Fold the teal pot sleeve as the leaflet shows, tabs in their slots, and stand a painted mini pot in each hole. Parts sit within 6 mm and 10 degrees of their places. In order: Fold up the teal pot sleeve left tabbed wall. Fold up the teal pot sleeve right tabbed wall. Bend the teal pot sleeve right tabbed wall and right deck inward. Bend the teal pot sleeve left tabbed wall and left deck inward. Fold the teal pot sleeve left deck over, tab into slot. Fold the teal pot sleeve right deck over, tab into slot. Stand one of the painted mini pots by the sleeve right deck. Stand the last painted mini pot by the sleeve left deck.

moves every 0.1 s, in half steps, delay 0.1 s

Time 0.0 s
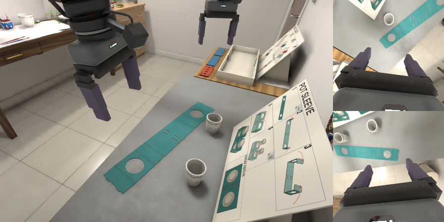C536 R476554327516599505456512411094e397506372 L542550417502600491400502495094e462505466

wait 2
R501500498498496499500
R499500497496492500500
R500502496495488502500
R501502494493482501500
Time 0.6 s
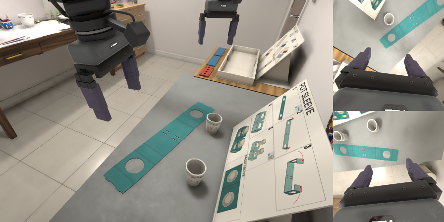C536 R476554327516599504460510409094e397506371 L542550417502600491400502495094e462505466

R501500492489476500500
R500502491487470501500e492500488
R500502489486466502500e493502481
R502502486484460502500e492500483
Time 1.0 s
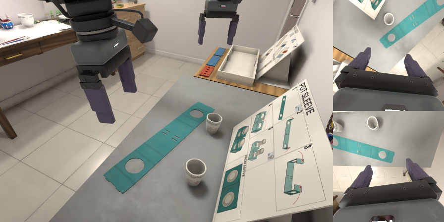C536 R476554325515599498479502402094e395506369 L542550417502600491400502495094e462505466

R501502487483456503500
R502502486480452504500
R503502484478446505500
R502504486477442507500e488498479
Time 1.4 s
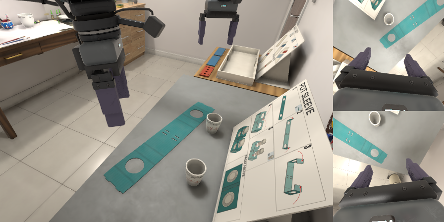C536 R477555321515598490514487402094e393506365 L542550417502600491400502495094e462505466

R502504486476438509500e489498475
R503504484475434511500e485496476
R502504486474430514500e481494474
R503504488473426516500e480494471
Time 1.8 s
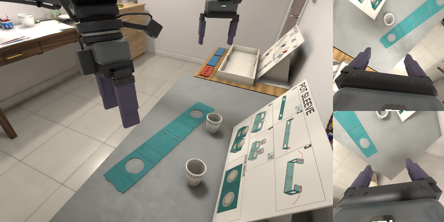C536 R477556318515596478560474425094e390505360 L542550417502600491400502495094e462505466

R503504488472424518500e479494473
R500506489471422520500e478494470
R501506492470418522500e478492470
R502506495469416525500e478490470
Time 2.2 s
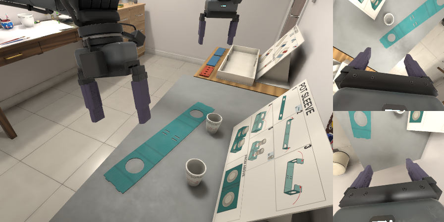C536 R478557316518593467594474479094e385504353 L542550417502600491400502495094e462505466

R502506496468416527500e479488469
R501510498467416529500e479488469
R497512501466414531500e477488468
R496512505465412533500e475486467
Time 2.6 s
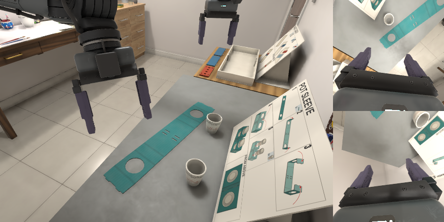C536 R478559315524587457589498545094e381501346 L542550417502600491400502495094e462504466

R495512506465412534500e477484468
R492514507465414534500e479482469
R489516510464416536500e479480469
R485518513464416536500e479480469
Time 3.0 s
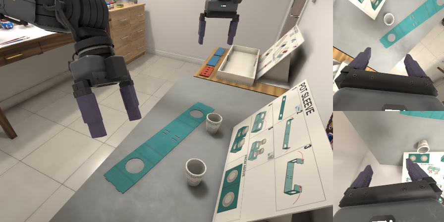C536 R476562316532582452538535586094e376498338 L542550417502600491400502495094e462505466

R485518513466416537500e479480469
R480520515464418536500e479478469
R477520516464420536500e481478469
R475520517465422534500e483478470
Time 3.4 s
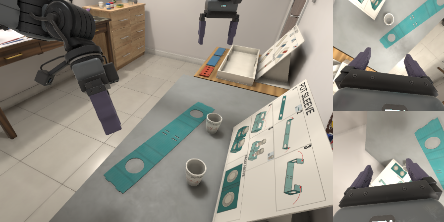C536 R472566320540578453470560574094e371493331 L542550417502600491400502495094e462505466

R472520518465424534500e483476470
R469522519465426533500e485476471
R468522518468428532500e484476473
R464520517469430530500e486476474
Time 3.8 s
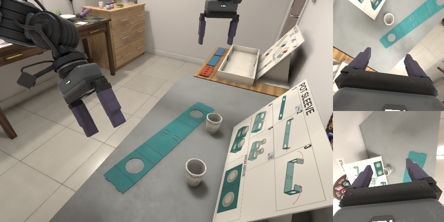C536 R466571324547577457424560525094e368488324 L542550417502600491400502495094e462505466

R464520517470434528500e487476475
R462520516471438526500e490478478
R462518516472440523500e490478478
R461516513475444522500e489478480
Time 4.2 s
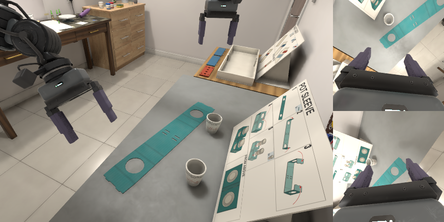C536 R458575327551578463414542470094e365483319 L542550417502600491400502495094e462505466

R461516513478448521500e491478481
R466514513478452519500e494480484
R467512509479456517500e494482484
R469510510483460514500e493484486
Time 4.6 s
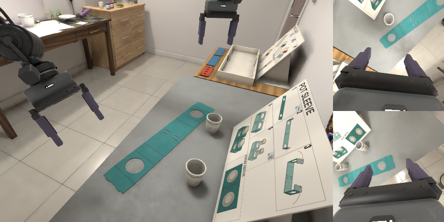C536 R450578330552580469429521433094e363478315 L542550417502600491400502495094e462504466

R470508508486464511500
R473508507487470509500
R478506505489474510500
R482506505492478507500
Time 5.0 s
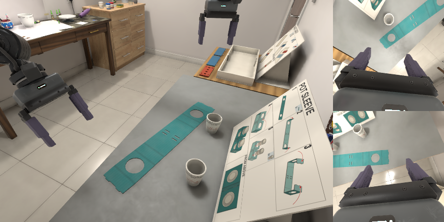C536 R443580331552581474448506415094e362475312 L542550417502600491400502495094e462505466

R486504502493484506500
R488504503494488504500
hold
R498500499500498500500
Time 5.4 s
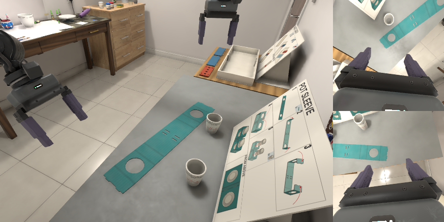C536 R440581332552582476458500409094e362473310 L542550417502600491400502495094e462505466

hold
hold
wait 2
L501500498500502500500
L501500494499508497500
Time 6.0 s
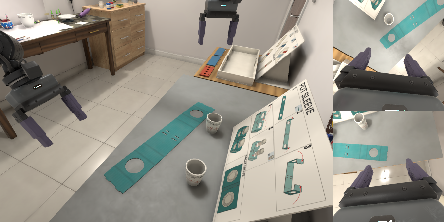C536 R440581332552582476458500409094e362473310 L542550417502600491400502495094e462505466

L501498487500514496500
L502496481501520494500
L504496476500526491500
L502496470500532491500
